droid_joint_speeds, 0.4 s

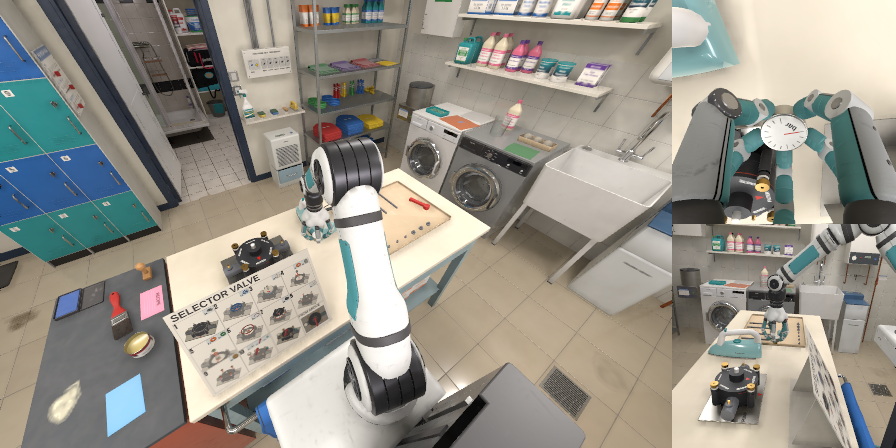R joints 16 34 98 -1 48 -135, 594 -154 153, -1 -1 -100, -50 86 -1, 39, tips 0 -28 145, 27 -9 145, 16 22 145, -16 22 145, -26 -8 145. Torso joints 767. Base. Head -33 44. Camera 11 141 856, 59 -39 -70, -55 -83 0

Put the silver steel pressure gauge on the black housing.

[-0.36, -0.03, 0.01, 0.00, 0.03, -0.34, 0.84, 0.000, 0.000, 0.000, 0.000, 0.000, 0.000, 0.000, 0.000, 0.000, 0.000, 0.000, 0.000, -0.002, 0.000, 0.000, 0.000, 0.000, 0.000, 0.000, 0.00, 0.00]
